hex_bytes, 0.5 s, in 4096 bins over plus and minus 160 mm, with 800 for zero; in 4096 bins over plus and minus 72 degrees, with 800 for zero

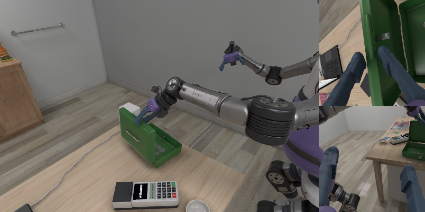R 377 396 1057, -28 9 -95, -88 38 30, 100. L -95 466 664, -71 70 9, 59 52 62, 22. Camera 685, -2 52 86, 100 5 0

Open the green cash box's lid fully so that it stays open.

8008008008008008000007C274F8687B78097CCC72
